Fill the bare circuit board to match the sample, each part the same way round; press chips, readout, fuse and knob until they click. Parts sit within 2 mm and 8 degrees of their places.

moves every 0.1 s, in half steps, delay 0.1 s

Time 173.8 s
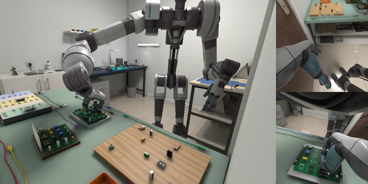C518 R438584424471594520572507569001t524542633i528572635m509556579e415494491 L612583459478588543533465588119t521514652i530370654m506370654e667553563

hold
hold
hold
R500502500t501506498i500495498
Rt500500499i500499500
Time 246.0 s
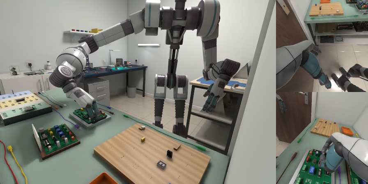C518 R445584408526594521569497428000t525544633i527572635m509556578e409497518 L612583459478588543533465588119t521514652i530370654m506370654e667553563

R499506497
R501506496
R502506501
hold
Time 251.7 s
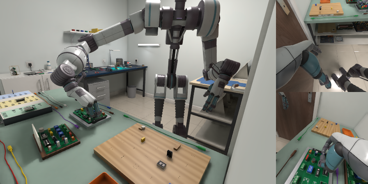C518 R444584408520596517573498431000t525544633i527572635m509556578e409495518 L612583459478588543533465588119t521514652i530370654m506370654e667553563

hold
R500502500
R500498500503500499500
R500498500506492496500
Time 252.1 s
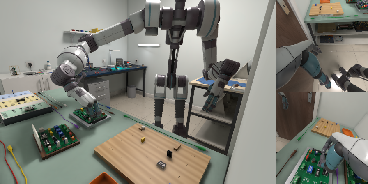C518 R444584408520596518573498431000t525544633i527572635m509556578e409495518 L612583459478588543533465588119t521514652i530370654m506370654e667553563

R500498500508486490500
R503502499507488492500
hold
R500504500
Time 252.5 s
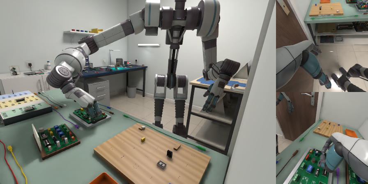C518 R445584408523595523577497436000t525544633i527572635m509556578e410498514 L612583459478588543533465588119t521514652i530370654m506370654e667553563

hold
R502504501
hold
R500504500
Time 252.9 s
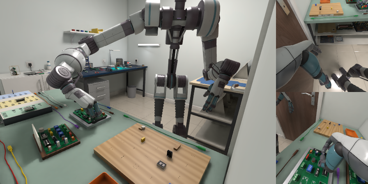C518 R445585408522595523577497436000t525544633i527572635m509556578e411499514 L612583459478588543533465588119t521514652i530370654m506370654e667553563

hold
hold
hold
Rt501507497i502492496
R500502500t500502499i500497499
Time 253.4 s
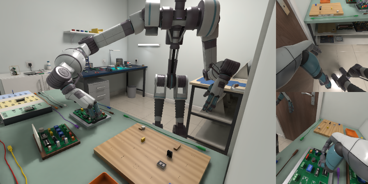C518 R445585408523595523577497436000t525544633i527572635m509556578e411499514 L612583459478588543533465588119t521514652i530370654m506370654e667553563

Rt500499500i499500500
Ri499501500
Rt500499500i500501500
Ri500501500
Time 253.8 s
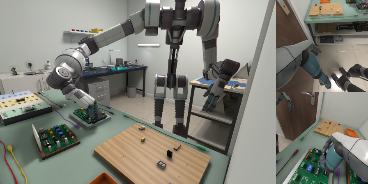C518 R445585408523595523577497436002t524542633i527573635m509556578e411499514 L612583459478588543533465588119t521514652i530370654m506370654e667553563

Rt500498500i500502500
Ri500502499
R500498500
R500494500i500501500m500499506
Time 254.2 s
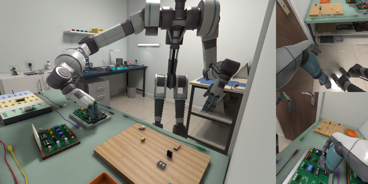C518 R445585408522595523577497436005t524541633i527575635m509556578e411499514 L612583459478588543533465588119t521514652i530370654m506370654e667553563

R500482500m500498509
R503472499500502500500t500501500i500500501m500499513
R511466494500510500500m500501508
R524470483502518501500m500501505
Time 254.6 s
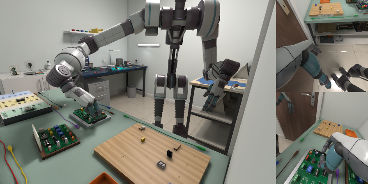C518 R445581408523595523576498435004t524541633i527576635m509554590e409496515 L612583459478588543533465588119t521514652i530370654m506370654e667553563

R545480468502530501500m500500502
R566490451500542500500
R583498442500550500500
R591500437500556500500e502504488
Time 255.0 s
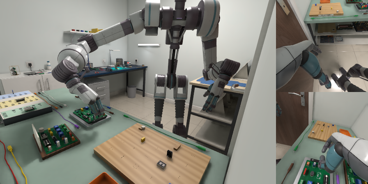C518 R455577400527594519559499419003t524541633i527576635m509554593e409496515 L612583459478588543533465588119t521514652i530370654m506370654e667553563

R591500437500556500500e505506481
R586498439498552499500e514526480
R583498442497550501500e528550483
R584502445497550501500e538568480
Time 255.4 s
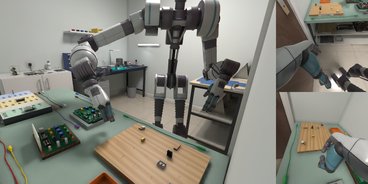C518 R473577387533594509526500403003t524541633i527576635m509554593e412501511 L612583459478588543533465588119t521514652i530370654m506370654e667553563

R585498441497550501500
R589500438497552501500
R596500430497558501500
R604500427497564501500
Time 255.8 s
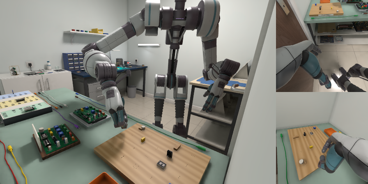C518 R491577374534594497490500400003t524541633i527576635m509554593e425519503 L612583459478588543533465588119t521514652i530370654m506370654e667553563

R609500424499566502500
R608498426499564504500
R597500433499558504500
R584504443499550504500e631558429
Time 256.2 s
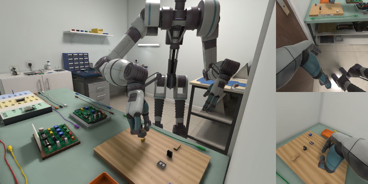C518 R512577359531594483449501414003t524541633i527576635m509554593e453541489 L612583459478588543533465588119t521514652i530370654m506370654e667553563

R566510457499540502500e603536444
R546516469499530502500
R526522482499522502500
R514522492499514502500
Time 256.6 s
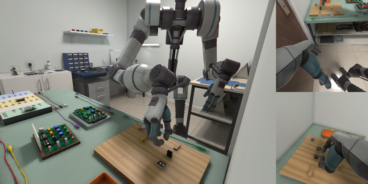C518 R524579350525593475429501430003t524541633i527576635m509554593e470546481 L612583459478588543533465588119t521514652i530370654m506370654e667553563

R505514498499508502500
hold
hold
hold
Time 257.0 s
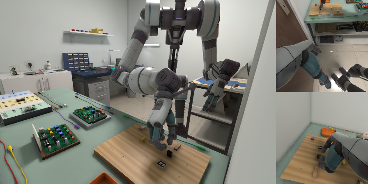C518 R525582350523594474425500434003t524541633i527576635m509554593e472547480 L612583459478588543533465588119t521514652i530370654m506370654e667553563

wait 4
R506504490
R512506479501500503500
R514508480
R510508487
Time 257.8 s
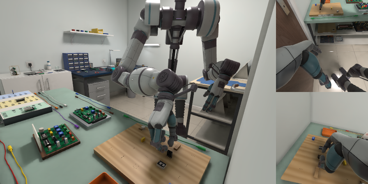C518 R526583347522594474425500434003t524541633i527576635m509554593e475547477 L612583459478588543533465588119t521514652i530370654m506370654e667553563

R504510495
R501510498
R499512502
R500512500t500501500i500498500
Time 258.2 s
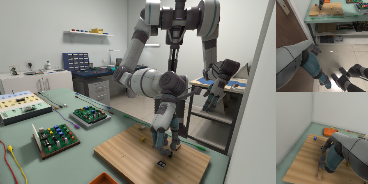C518 R527585346522594474425500434003t524541633i527576635m509554593e476548477 L612583459478588543533465588119t521514652i530370654m506370654e667553563

R500508500t499504500i500495500
R500504500t500504500
Rt500504500i501495500
Rt500503500i501495500
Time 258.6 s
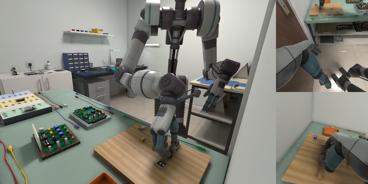C518 R527586346522594474425500434000t524545633i527571636m509554593e476548478 L612583459478588543533465588119t521514652i530370654m506370654e667553563

Rt500500499i500498499
Rt501504497i501495496m500500497
Rt501509495i501492494m500499496
Rt502510495i502491495m500499496
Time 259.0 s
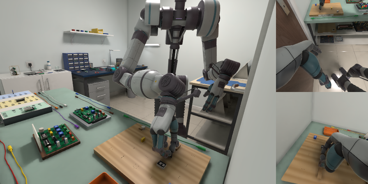C518 R527586346522594474425500434000t524545633i527570635m509554591e476548478 L612583459478588543533465588119t521514652i530370654m506370654e667553563

Rt501511495i502490495m500500496
Rm500500496
Rm500500496
Rm500500496
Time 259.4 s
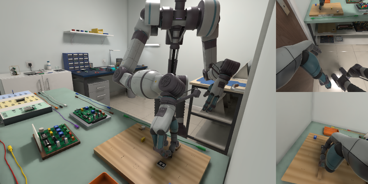C518 R527586346522594474425500434000t524545633i527570635m509554586e476548478 L612583459478588543533465588119t521514652i530370654m506370654e667553563

hold
R500498500m500500496
R500494500
R500490500
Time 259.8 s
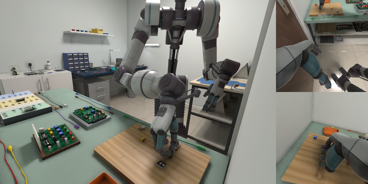C518 R527586346522594474425500434000t524545633i527570635m509554581e476548478 L612583459478588543533465588119t521514652i530370654m506370654e667553563

R500484500m500501498
R498472499
R492460503e483490493
R475454520e465488508
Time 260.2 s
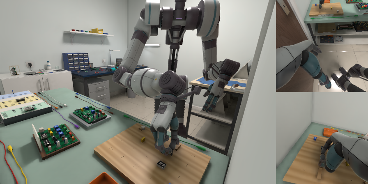C518 R527581346522594474425499434000t524545633i527570635m509555579e475547477 L612583459478588543533465588119t521514652i530370654m506370654e667553563

R451460539e448490529
R424474558e429492556
R405490573e416490577
R396500580e410486587
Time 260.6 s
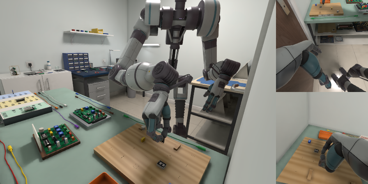C518 R515574355522594474425499434000t524545633i527570635m509555579e462545487 L612583459478588543533465588119t521514652i530370654m506370654e667553563

R397500578e411480590
R399504579e413472593
R397502578e414462593
R396500580e416454594
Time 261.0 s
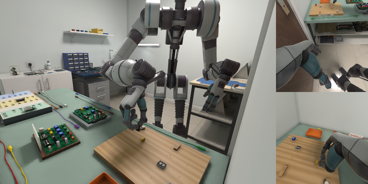C518 R494575371522594474425499434000t524545633i527570635m509555579e444539506 L612583459478588543533466588119t521514652i530370654m506370654e667553563

R396502580e418446595
R396502580502502501500e421436594
R397498578e423426592
R398502580e425416593
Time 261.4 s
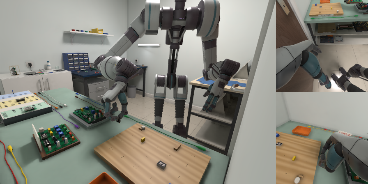C518 R473574387522594474425499434000t524545633i527570635m509555579e427527526 L612582459478588542533466588119t521514652i530370654m506370654e667553563

R398506580e428406590
R394500579e431392585
R397498576e436382576
R411504568e449390560
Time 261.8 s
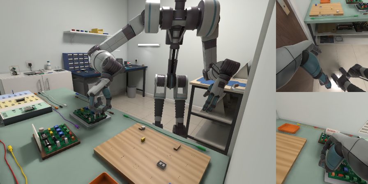C518 R452575404521594474425499434000t524546633i527570636m509555579e413505543 L612583459478588543533466588119t521514652i530370654m506370654e667553563

R427500555500502500500e462404543
R447506542
R461508530
R476510518
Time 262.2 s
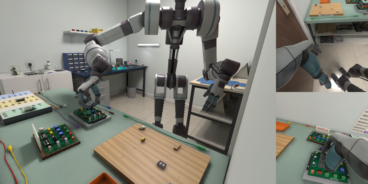C518 R438575414522594474424499435000t524546633i527570636m509555579e407490550 L612583459478588543533465588119t521514652i530370654m506370654e667553563

R485510511
R493508506
hold
hold
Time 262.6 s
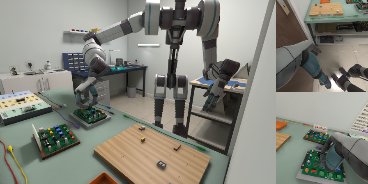C518 R436577416522594474424499435000t524546633i527570636m509555579e407489552 L612583459478588543533465588119t521514652i530370654m506370654e667553563

hold
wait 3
R511500489
R519502478501498498500
R519508479
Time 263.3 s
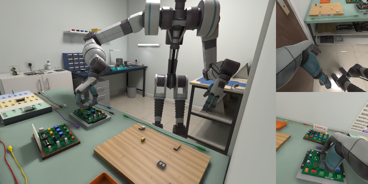C518 R437577415522594474424499435000t524546633i527570636m509555579e408492550 L612583459478588543533465588119t521514652i530370654m506370654e667553563

R511516487
R507522494
R504522495
R503518499
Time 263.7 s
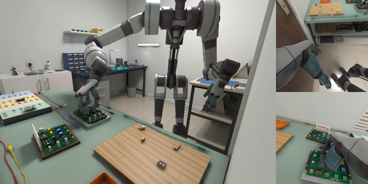C518 R439580412522594474425500434000t524546633i527570636m509555579e410497549 L612583459478588543533465588119t521514652i530370654m506370654e667553563

R500514500
R500510500
R500506500
R500504500
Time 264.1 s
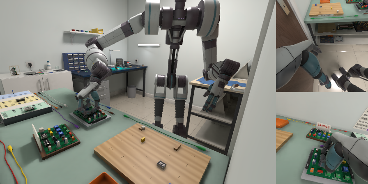C518 R439583412522594474425500434000t524546633i527570636m509555579e411499549 L612583459478588543533465588119t521514652i530370654m506370654e667553563

R500504500
hold
hold
R499504502
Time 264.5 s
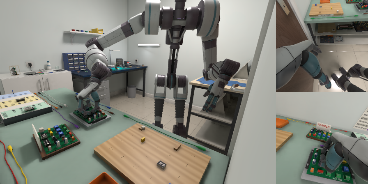C518 R439583412522594474425500434000t524546633i527570636m509555579e411500549 L612583459478588543533465588119t521514652i530370654m506370654e667553563

R499502502
hold
R498502499
R499502497
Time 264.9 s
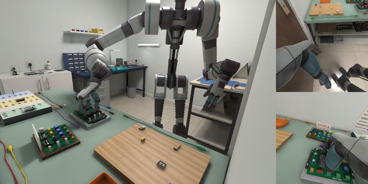C518 R439583413522594474425500434000t524545633i527570636m509555579e411500549 L612583459478588543533465588119t521514652i530370654m506370654e667553563

R501500496
R503500497
R504500500
hold
